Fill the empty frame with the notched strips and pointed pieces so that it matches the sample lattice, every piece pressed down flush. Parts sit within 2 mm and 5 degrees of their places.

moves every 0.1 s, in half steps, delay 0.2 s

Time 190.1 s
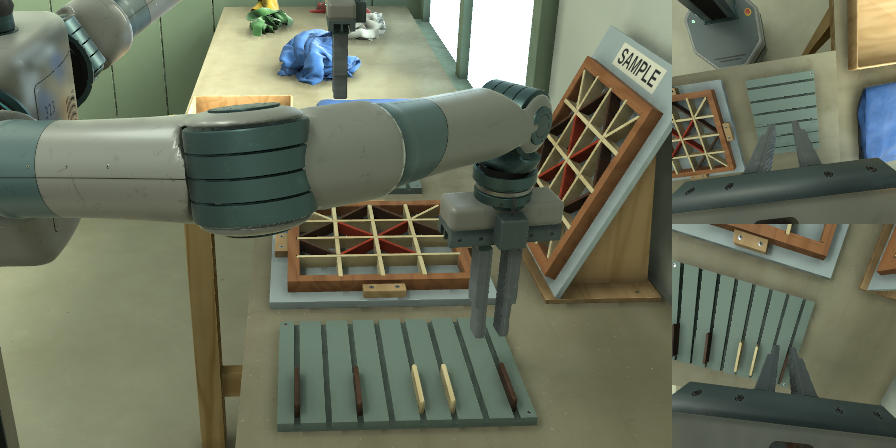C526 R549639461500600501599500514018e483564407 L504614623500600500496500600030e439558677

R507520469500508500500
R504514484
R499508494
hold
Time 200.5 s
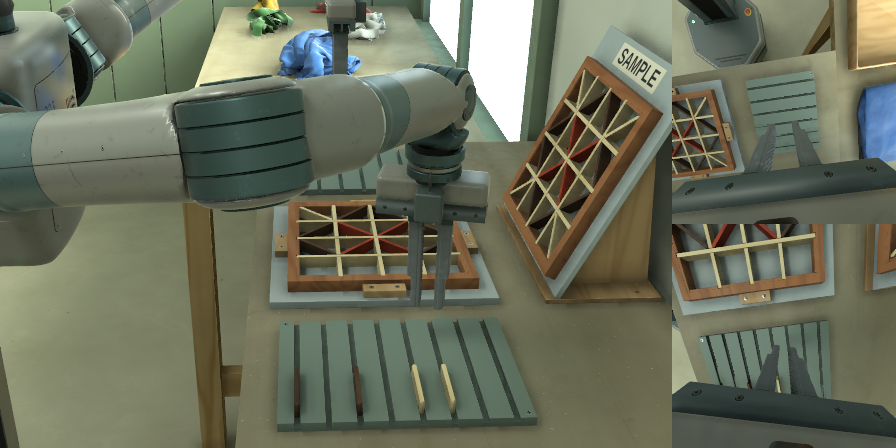C526 R530638476501600501598500479018e481559407 L504614623500600500496500600030e439558677

R482518408500476500500
R486522427500480500500
R489522450
R492520470498492500500
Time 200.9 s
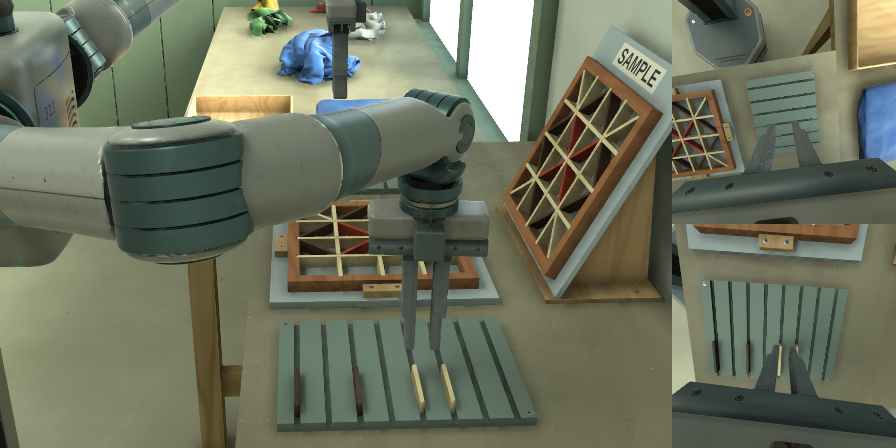C526 R527640456501600501600500497018e470562393 L504614623500600500496500600030e439558677

R495514485
R497510495
hold
hold
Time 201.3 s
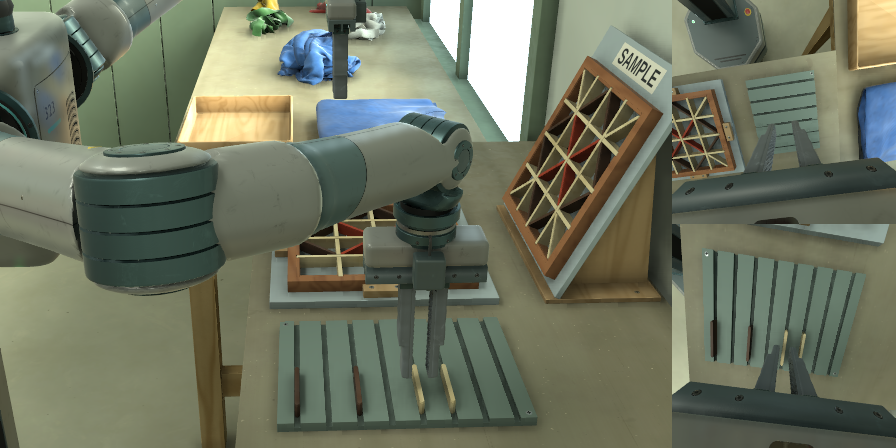C526 R526644449501600500600499503018e467565388 L505614623500600500496500600030e439558677

hold
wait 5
R500510502
R500522502
R498528502502498502500
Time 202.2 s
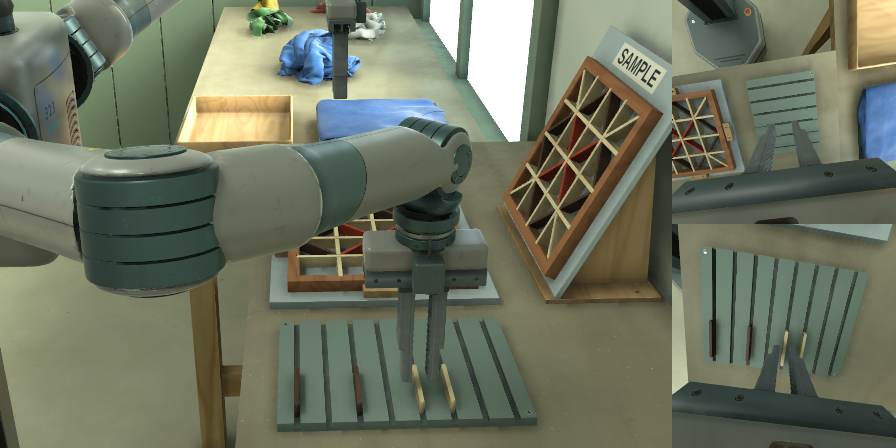C526 R526645449501600500600499503018e467566388 L505614623500600500496500600030e439558677

R498524500
R498514500500500500500
hold
hold
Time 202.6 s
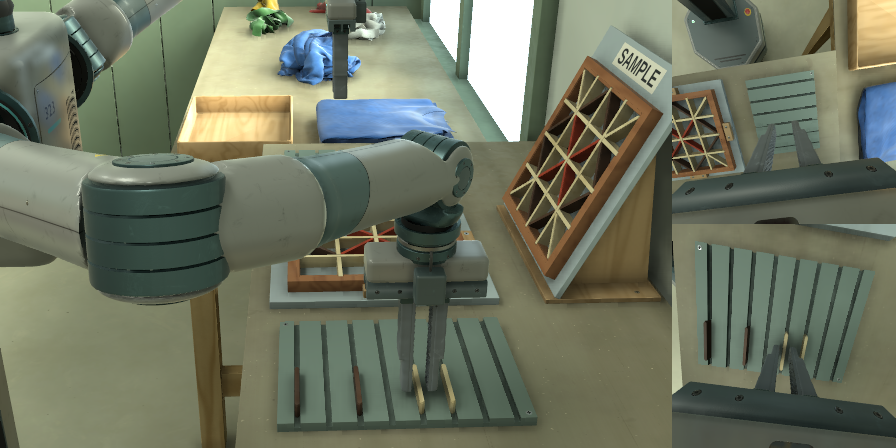C526 R526649450500600500600500504018e468568389 L505614623500600500496500600030e439558677

R498498500500500500482
hold
hold
hold
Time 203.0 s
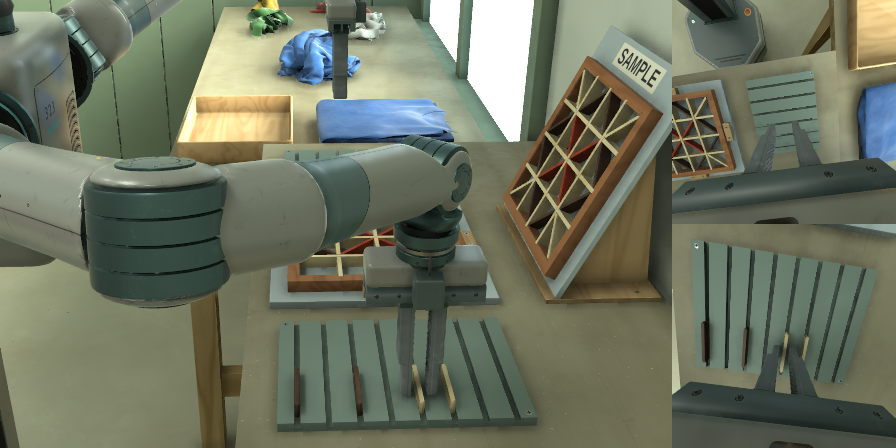C526 R526650450500600500600500504016e468568389 L504614623500600500496500600030e439558677

R498496500
R498478500
R497460503
R491450514500504500500
R483452531500510500500
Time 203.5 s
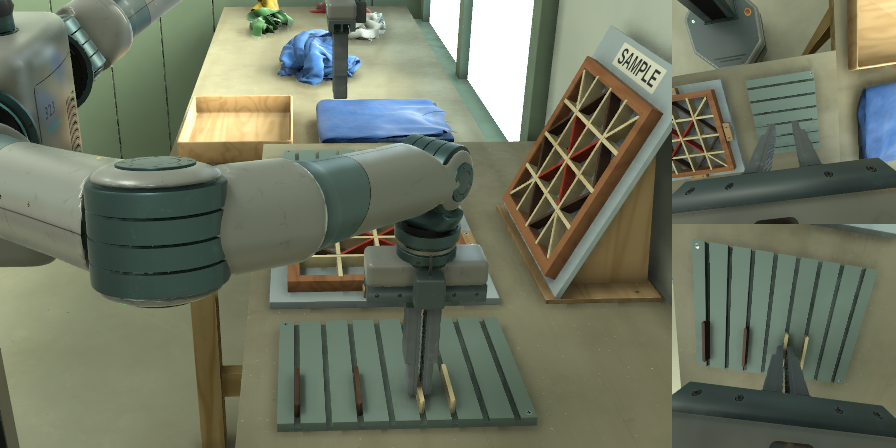C526 R526648450500600500600500504005e467567389 L505614623500600500496500600030e439558677

R475460556500518500500e517472524
R466470576500526500500e525468534
R456482597500532500500e535468547
R451488610500536500500e541470554
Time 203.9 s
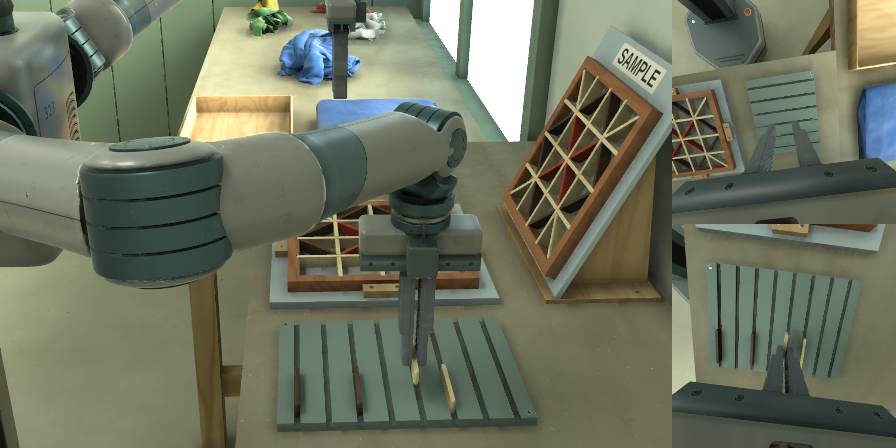C526 R523640456500600500600500497005e469562392 L504614623500600500496500600030e439558677

R447494617502538500500e547474564
R447496619502540500500e549472573
R445498619502540500500
R445498619502540500500
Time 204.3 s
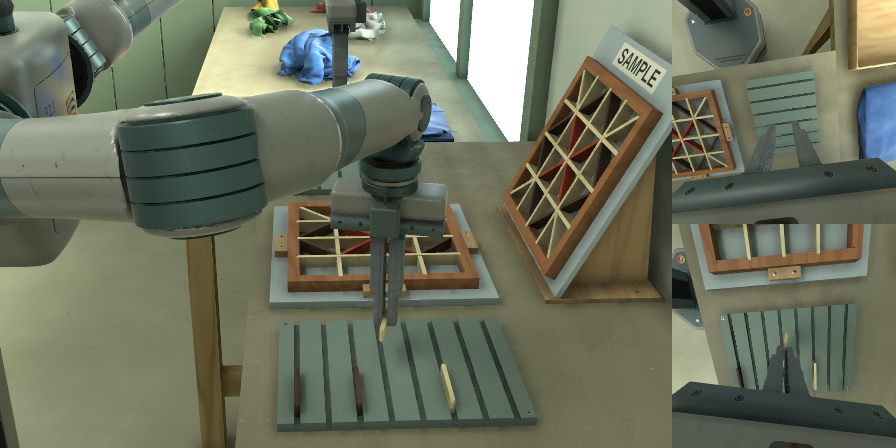C526 R515638475500600500597500475005e477557402 L505614623500600500496500600030e439558677

R445498619502540500500
R447500619502540500500
R448502611502538500500e542476598
R454506602502534500500
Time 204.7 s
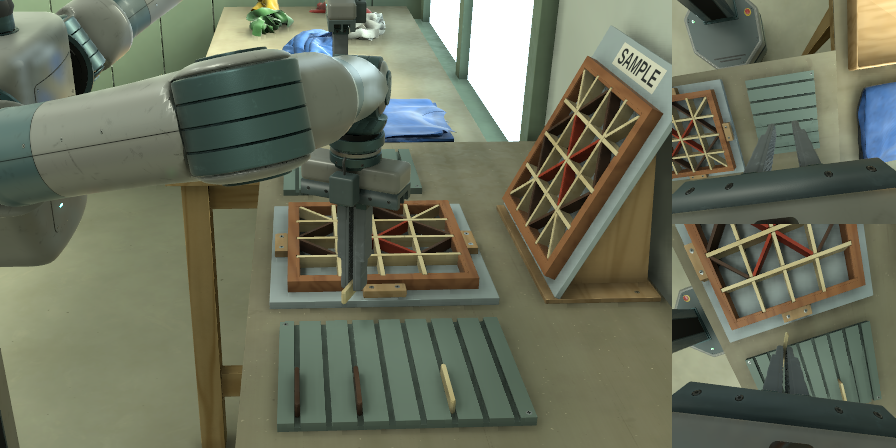C526 R507638493500600500590500456005e483553413 L504614623500600500496500600030e439558677

R461510581500528500500
R469512565502522500500
R478514542502516500500
R486512528502510500500
